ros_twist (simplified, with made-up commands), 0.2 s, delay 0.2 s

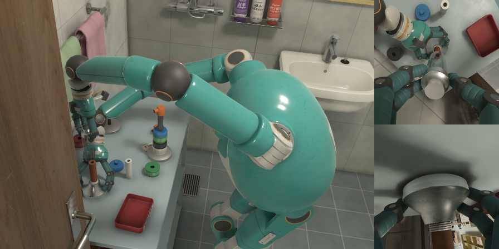R 585 66 781, -2 71 -70, -99 6 8, 73, tips 0 -48 145, 12 48 147, -12 36 146. L 587 67 1016, 0 -1 -100, -60 80 -1, 26, tips 0 22 144, 12 -21 146, -12 -21 146. Base. Camera 361 991 1766, -7 -79 -60, -100 4 6

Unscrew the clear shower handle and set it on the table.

right_twist: {linear: {x: 0.000, y: 0.000, z: 0.000}, angular: {x: 0.00, y: 0.00, z: 0.00}}
right_gripper: {position: 0.058}
right_thumb: {thumb_x: 0.000, thumb_y: 0.000, thumb_z: 0.000}
right_index: {index_x: 0.000, index_y: 0.000, index_z: 0.000}
right_middle: {middle_x: 0.000, middle_y: 0.000, middle_z: 0.000}
left_twist: {linear: {x: 0.066, y: 0.151, z: -0.128}, angular: {x: -0.04, y: -0.05, z: -0.13}}
left_gripper: {position: 0.011}
left_thumb: {thumb_x: 0.000, thumb_y: 0.000, thumb_z: 0.000}
left_index: {index_x: 0.000, index_y: 0.000, index_z: 0.000}
left_middle: {middle_x: 0.000, middle_y: 0.000, middle_z: 0.000}
cmd_vel: {linear: {x: 0.000, y: 0.000}, angular: {z: 0.00}}
